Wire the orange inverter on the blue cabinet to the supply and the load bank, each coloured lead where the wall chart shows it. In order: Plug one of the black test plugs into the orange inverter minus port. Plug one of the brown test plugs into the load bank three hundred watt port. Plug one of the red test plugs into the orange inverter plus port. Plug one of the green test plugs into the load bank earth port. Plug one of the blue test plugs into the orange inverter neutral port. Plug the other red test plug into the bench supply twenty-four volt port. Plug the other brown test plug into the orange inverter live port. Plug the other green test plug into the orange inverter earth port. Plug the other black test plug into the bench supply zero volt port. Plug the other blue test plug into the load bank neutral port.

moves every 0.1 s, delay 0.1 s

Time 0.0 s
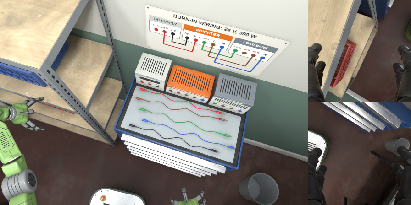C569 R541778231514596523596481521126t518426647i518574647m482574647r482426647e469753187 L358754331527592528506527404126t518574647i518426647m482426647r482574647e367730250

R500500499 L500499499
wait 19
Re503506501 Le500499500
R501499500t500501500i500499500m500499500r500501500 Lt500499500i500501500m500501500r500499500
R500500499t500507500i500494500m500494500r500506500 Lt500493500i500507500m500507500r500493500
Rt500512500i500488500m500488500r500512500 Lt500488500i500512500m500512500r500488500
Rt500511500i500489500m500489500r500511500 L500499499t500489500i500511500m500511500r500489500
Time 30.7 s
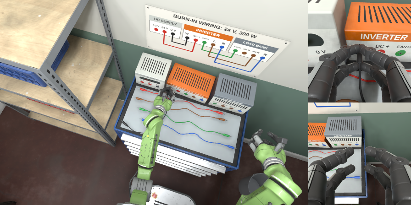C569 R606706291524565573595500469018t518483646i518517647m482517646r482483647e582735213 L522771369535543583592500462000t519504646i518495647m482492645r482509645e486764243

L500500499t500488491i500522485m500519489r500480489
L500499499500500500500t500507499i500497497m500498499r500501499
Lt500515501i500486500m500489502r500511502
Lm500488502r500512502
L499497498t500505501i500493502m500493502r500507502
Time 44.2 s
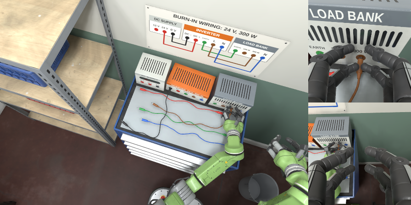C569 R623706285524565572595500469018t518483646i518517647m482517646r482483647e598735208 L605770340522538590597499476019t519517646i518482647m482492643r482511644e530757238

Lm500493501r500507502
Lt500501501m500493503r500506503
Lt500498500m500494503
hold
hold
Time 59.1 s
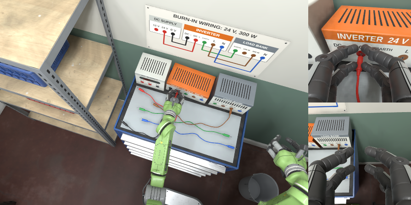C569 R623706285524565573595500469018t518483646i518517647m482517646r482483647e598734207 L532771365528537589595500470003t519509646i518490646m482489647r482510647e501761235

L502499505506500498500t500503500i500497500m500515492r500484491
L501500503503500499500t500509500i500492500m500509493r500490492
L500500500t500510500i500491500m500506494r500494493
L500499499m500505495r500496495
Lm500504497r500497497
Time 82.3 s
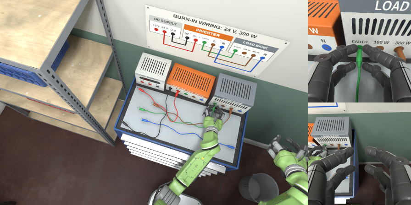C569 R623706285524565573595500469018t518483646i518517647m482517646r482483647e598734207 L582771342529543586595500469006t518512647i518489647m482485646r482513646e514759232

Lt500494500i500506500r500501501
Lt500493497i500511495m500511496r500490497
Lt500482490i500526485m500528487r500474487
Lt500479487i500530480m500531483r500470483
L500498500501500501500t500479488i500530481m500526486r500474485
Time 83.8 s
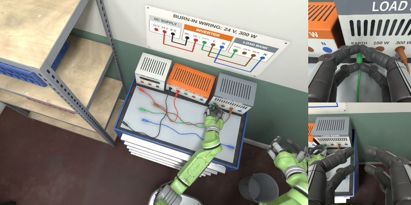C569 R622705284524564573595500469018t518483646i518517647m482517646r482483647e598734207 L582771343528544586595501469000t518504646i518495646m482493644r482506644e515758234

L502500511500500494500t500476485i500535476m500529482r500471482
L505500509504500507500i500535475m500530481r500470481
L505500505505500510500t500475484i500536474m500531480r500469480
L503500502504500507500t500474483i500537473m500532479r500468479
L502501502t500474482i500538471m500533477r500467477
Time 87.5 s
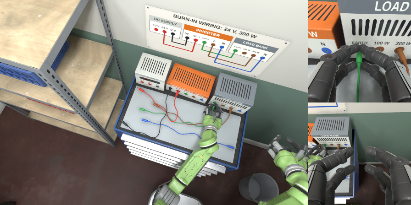C569 R623706285524565573595500469018t518483646i518517647m482517646r482483647e598734207 L582771344530542586594502466000t518505648i518493649m482488647r482510646e514759233

L504499506506502516500t500494497i500509496m500507498r500493499
L504500508506502514500m500507498r500494499
L502500511502503503500t500495498
L499499514497503490500i500508496
L498499516494502482500
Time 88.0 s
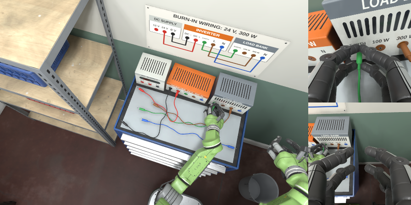C569 R623705284524564573595500469018t518483646i518517647m482517646r482483647e598734207 L583771345527542587591518463000t518506647i518494648m482490646r482509646e516758235

L498500515493501481500
L498501513493501481500
L498501511495500483500t500496498i500507497
L501500510500500495500t500496497
L504500508505500507500
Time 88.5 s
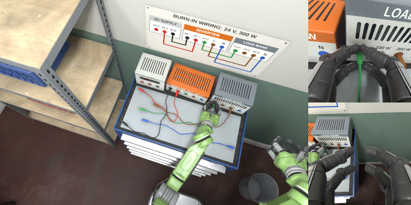C569 R622705284524564573595500469018t518483646i518517647m482517646r482483647e598735207 L582771348540543581591487461000t518506647i518494648m482491646r482511646e513758236

L503499506506500510500i500506497
L501499503504499506500t500496498
hold
hold
Lt500497498
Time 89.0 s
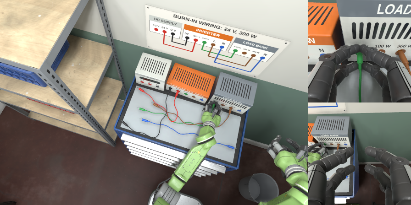C569 R623706285524564573595500469018t518483646i518517647m482517646r482483647e598734207 L582771347535543583592500461000t518506646i518494647m482491646r482511646e514758235

hold
L500499504501500500500i500505498
L500499501t500502499i500499499m500502499r500496499
L499499499t500510500i500490500m500495500r500503500
L499499499t500515500i500484500m500490500r500508500
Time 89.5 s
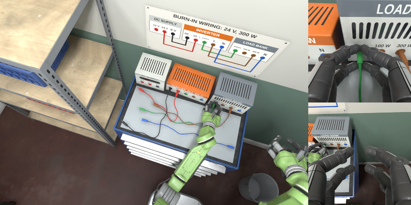C569 R623706285524564573595500469018t518483646i518517647m482517646r482483647e598734207 L582771347535543583592500461000t518508646i518493647m482490646r482511647e514758235

L499499499m500490501r500508500
Lr500507500
L499497497t500499500i500499500m500500501r500501500
L498488493500499500500t500498499i500506498m500506498r500493498
L495478490t500489496i500519493m500519493r500480493
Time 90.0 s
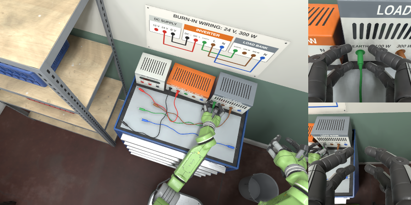C569 R623706285524565573595500469018t518483646i518517647m482517646r482483647e598734207 L582770347535542583592500461025t518521646i518479647m482481647r482519647e513758235

L488468485499498500500t500498501i500501500m500501500r500499500
L480462481498497501500t500497499i500506498m500506498r500494498
L473455477497497501500t500489496i500515494m500514494r500487494
L468452475496498502500t500501501i500495502m500493502r500507502
L462450474494498502500i500490504
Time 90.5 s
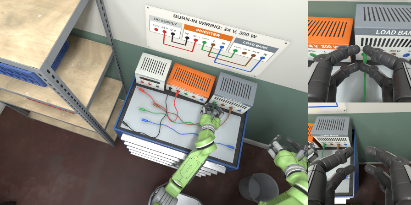C569 R623706285524565573595500469018t518483646i518517647m482517646r482483647e598734207 L573752338532545583593500465000t518510643i518496641m482494643r482506643e510756230

L458449474493498502500
L455448475493498503500
L454448474493498503500
L454448474492499503500
L454448474492499503500e498472511
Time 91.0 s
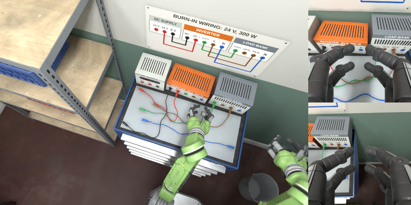C569 R623706285524565573595500469018t518483646i518517647m482517646r482483647e598734207 L551727325528555579594500467018t518517646i518483646m482483646r482517646e506748228

L455448474492498503500
L457452475493498503500e499470518
L471469483e500481517
L488486494e501493510
Le501497503
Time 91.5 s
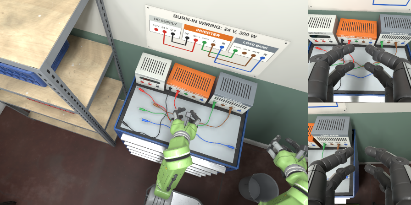C569 R623706285524564573595500469018t518483646i518517647m482517646r482483647e598734207 L533707314525563573595500468018t518517646i518483646m482483646r482517646e505735234

hold
hold
hold
L499500498
L499500498
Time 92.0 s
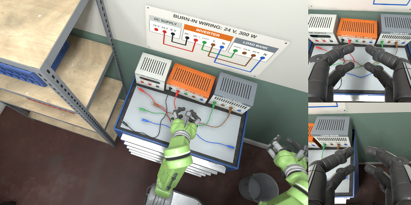C569 R623706285524565573595500469018t518483646i518517647m482517646r482483647e598734207 L533706314524564573595500469018t518517646i518483646m482483646r482517646e505734235

hold
L499500499
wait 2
B500502500
B500509500
B500519500
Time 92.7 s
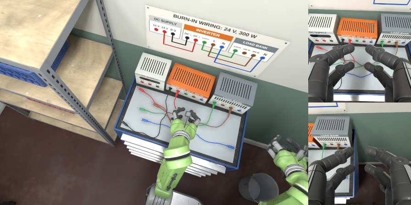C569 R623706285524565573595500469018t518483646i518517647m482517646r482483647e598734207 L533707314524564573595500469018t518517646i518483646m482483646r482517646e505735234

B500530500
B500540500
B500549500
B501556499
B501561499
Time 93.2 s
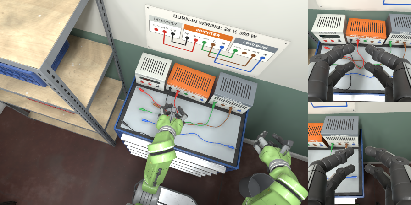C569 R608706290524565573595500469018t518483646i518517647m482517646r482483647e582734212 L518707319524564573595500469018t518517646i518483646m482483646r482517646e489735240

B501564500
B500566500
B500566500
B500563500
B500559500
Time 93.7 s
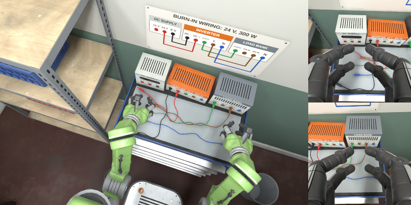C569 R577706301524565572595500469018t518483646i518517647m482517646r482483647e552734223 L487707330524564573595500468018t518517646i518483646m482483646r482517646e459735250

B501553500
B501546500
B500537500
B500528500
B500516500
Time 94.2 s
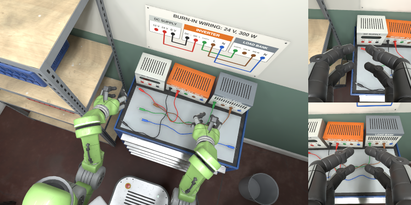C569 R551706309524565572595499469018t518483646i518517647m482517646r482483647e528734231 L461707338525564573595500468018t518517646i518483646m482483646r482517646e434735258

hold
hold
hold
hold
hold
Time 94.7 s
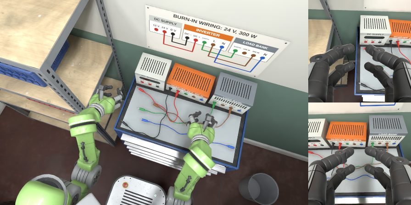C569 R549706310524565572595500468018t518483646i518517647m482517646r482483647e524734232 L459707339524564573595500468018t518517646i518483646m482483646r482517646e431735260

hold
R485514504502489501500
R476530508504479502500
R472538509505473502500
R472537509505472502500
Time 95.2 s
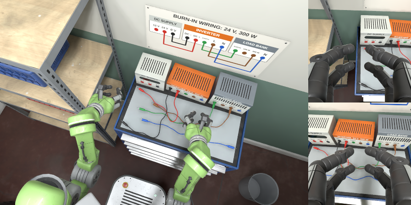C569 R543712312513563577598501482018t518483646i518517647m482517646r482483647e524740229 L458707339524564573595500469018t518517646i518483646m482483646r482517646e430735260

R471538510504472503500
R470538511504472503500
R470537511505472503500
R471535510505472503500
R472535510505473503500
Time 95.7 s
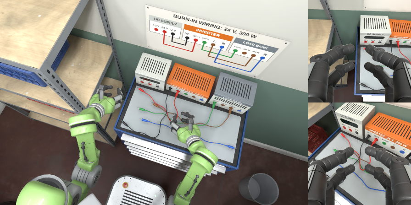C569 R527731318473557578595505530018t518483646i518517647m482517646r482483647e523752222 L458707339524564573595500469018t518517646i518483646m482483646r482517646e430735260

R473534510505473503500
R473533510505472503500
R473532510505472503500
R474531510505473502500
R474531510505473502500
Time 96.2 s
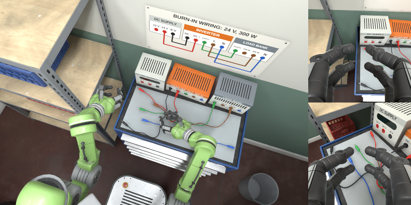C569 R512748323436549560570504571018t518483646i518517647m482517646r482483647e524756225 L458707339524564573595500469018t518517646i518483646m482483646r482517646e430735260

R475531510504475502500
R476531509503477502500
R478530508503483501500
R481527506502489501500
R488518503
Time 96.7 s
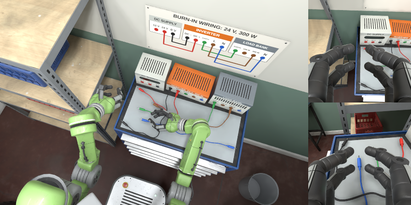C569 R499764328415543532535501594018t518483646i518517647m482517646r482483647e527756237 L458707339524564573595500469018t518517646i518483646m482483646r482517646e430735259

hold
hold
hold
hold
hold
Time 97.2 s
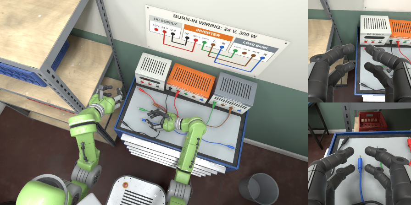C569 R496769329414543528531500595018t518483646i518517647m482517646r482483647e527756239 L458707339524564573595500469018t518517646i518483646m482483646r482517646e430735259

R501500500
Re501503504
R501499500
hold
hold
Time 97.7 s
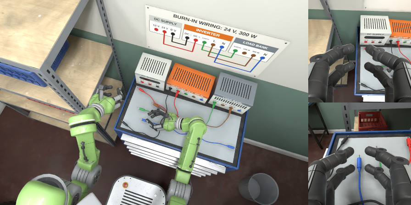C569 R497769329414543528531500595018t518483646i518517647m482517646r482483647e527757239 L458707339524564573595500469018t518517646i518483646m482483646r482517646e430735259

hold
R492507500
R485514502501500500500
R483517502
R487516502
R492516501
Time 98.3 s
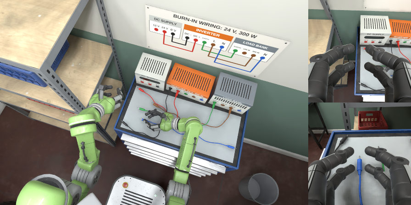C569 R492773330414542528531499595018t518483646i518517647m482517646r482483647e525758239 L458707339524564573595500469018t518517646i518483646m482483646r482517646e430735259

R495514500
R498508499
hold
R500501499500500500500
Rt500502500i500497500m500498500r500502500
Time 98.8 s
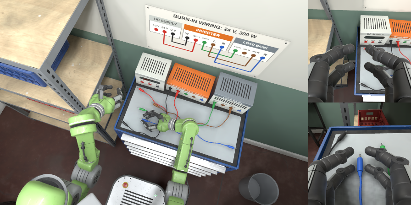C569 R490778331414542529531499595018t518483646i518517647m482517646r482483646e524759238 L458707339524564573595500469018t518517646i518483646m482483646r482517646e430735259

Rt500504500i500494500m500495500r500504500
Rt500504500
Rt500504500i500494500m500495500r500505500
Rt500504500i500494500m500495500r500506500
Rt500504500i500494500m500495500
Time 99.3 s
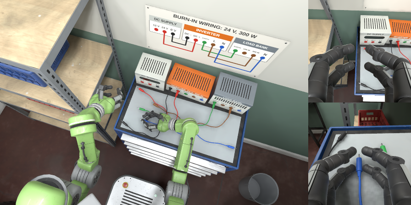C569 R490778331414542528531500595006t518488646i518510647m482512647r482485647e524759238 L458707339524564573595500469018t518517646i518483646m482483646r482517646e430735259

Rt500504501i500494500m500499500r500502500
Rt500504500m500500499r500501499
Rt500499500i500503499m500498499r500506499
hold
Ri500503499r500508498
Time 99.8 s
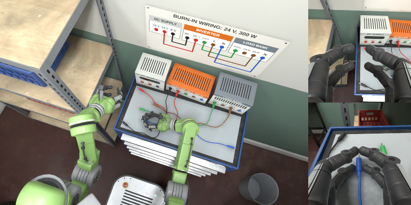C569 R490778331414542528531500595000t518492647i518507647m482511647r482485648e524759239 L458707339524564573595500469018t518517646i518483646m482483646r482517646e430735260

R500501499m500497499r500508498
R500498499r500509497
R500491500m500496499
R500482500r500509497
R500476499m500494498
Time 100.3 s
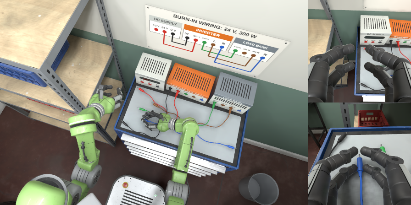C569 R490776331414542529531500595003t518491647i518509646m482513648r482488647e524759238 L458707339524564573595500469018t518517646i518483646m482483646r482517646e430735260

R499477498m500493498r500508497
R499484498m500492497r500508497
hold
Rm500491497r500509497
hold
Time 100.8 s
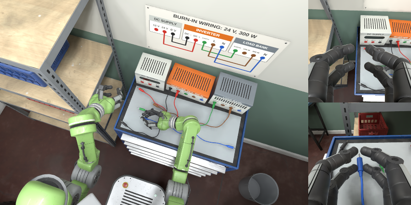C569 R490769331414542529531500595003t518491647i518509646m482513648r482489647e525757239 L458707339524564573595500469018t518517646i518483646m482483646r482517646e430735259

Rm500490496
Rm500489496r500509496
R502497499500503500500r500510496
R509488501500511500500m500488496
R516479503500519500500m500488495e497508480
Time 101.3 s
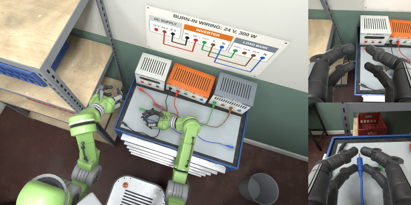C569 R491768331415542531534500594003t518491647i518509646m482512648r482489647e525757239 L458707339524564573595500469018t518517646i518483646m482483646r482517646e430735259

R519475504500523500500r500510495e496508477
R519475504500524500500m500487495e495506477
R518475504500524500500m500487495r500511495e494502479
R518476505500524500500m500487494e494502481
R520478505500524500500m500487494r500512495e494502483
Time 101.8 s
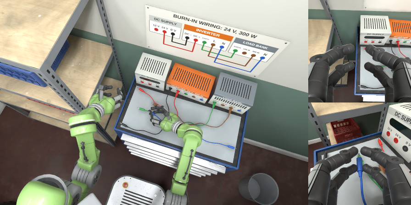C569 R501756334434543562568500573003t518490647i518509646m482512647r482489647e523760229 L458707339524564573595500469018t518517646i518483646m482483646r482517646e431735260

R523481505501524500500m500486494e495502485
R527485504501524500500r500513495e495501486
R530489504500524500500e496501488
R535493504500525500500m500486494r500513494e497501490
R539498504500525500500r500514494e498502492
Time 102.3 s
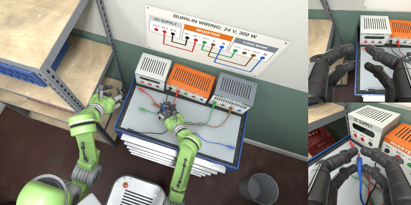C569 R515748338465543583592501539003t518490647i518509646m482511647r482488647e520760222 L458707339524564573595500469018t518517646i518483646m482483646r482517646e430735260

R542501504500524499500m500485494e498502494
R543504504500524499500e499502496
R543507504500524500500m500485493r500515494e499502498
R543510503500524500500m500484493e500503501 Le500500499
R542514502499524500500
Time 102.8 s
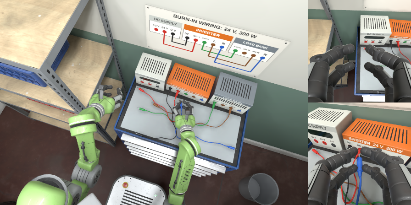C569 R538750340502543590600501498003t518490647i518509646m482511647r482488647e519761219 L458707339524564573595500469018t518517646i518483646m482483646r482517646e431735260

R539518502499523499500r500516493
R534523502500520499500
R528526503500517499500m500484493
R524529503500514500500r500517493
R519530504499511500500m500483492
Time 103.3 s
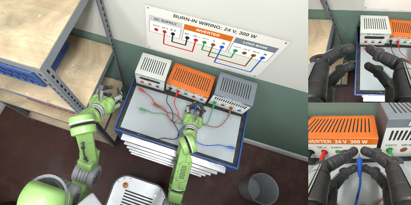C569 R557760342532543584593501464003t518490647i518509646m482511647r482488647e519763220 L458707339524564573595500469018t518517646i518483646m482483646r482517646e430735259

R512527507r500518492
R506520508500503499500
R502511505
R500504501m500482492
Rr500519492
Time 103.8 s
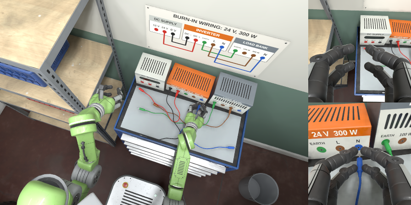C569 R562770345539543581590500456003t518490647i518509646m482511647r482489647e520764222 L458707339524564573595500469018t518517646i518483646m482483646r482517646e430735259

Rr500519491
hold
Rr500519491
R503500504499498500500m500481492r500520491
R506500512498495501500m500481491
R507499514499495501500
R505499511501498500500
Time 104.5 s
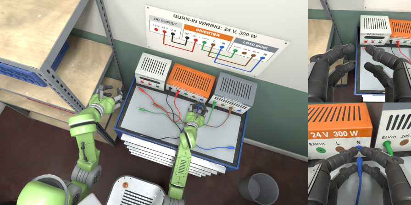C569 R563770347537544582591500459003t518490647i518509646m482511647r482489647e521764224 L458707339524564573595500469018t518517646i518483646m482483646r482517646e430735259

R504500508504500498500m500480491r500520490
R503499506506500497500r500521490
R502499505507500497500
R502499505505500498500t500499500i500501500m500481491r500520490
R501500502503500499500t500493500i500507500m500487492r500514492
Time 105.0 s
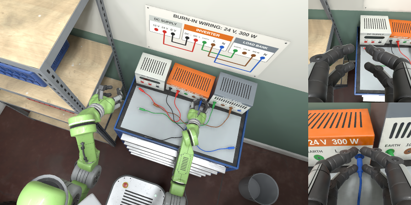C569 R565770352536538585592500461003t518490647i518509646m482511647r482489647e522764226 L458707339524564573595500469018t518517646i518483646m482483646r482517646e430735259

R500499500t500490500i500510500m500491492r500509492
R500500499m500493493r500507493
Rm500494495r500506494
Rm500495497r500505496
R499498497m500497498r500504498
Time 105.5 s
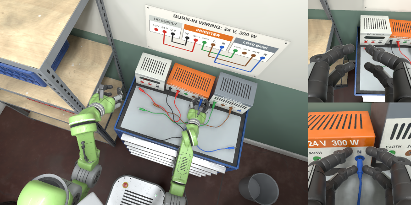C569 R565771353537536586592500461022t518481647i518519646m482512643r482488643e522764226 L458707340524564573595500469018t518517646i518483646m482483646r482517646e430735260

Rm500498499r500502499
Rm500499500r500501500
Rm500501501r500499501
Rm500502501r500498502
Rm500503502r500497502
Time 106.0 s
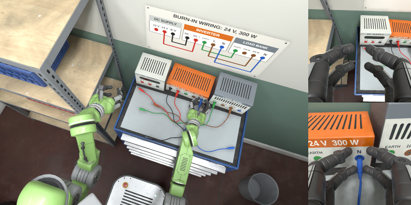C569 R565770352537536586592500461023t518480647i518519647m482513643r482488643e521764226 L458707339524564573595500469018t518517646i518483646m482483646r482517646e430735259

Rm500505502r500495502
Rm500505502r500495502
hold
hold
Rm500501501
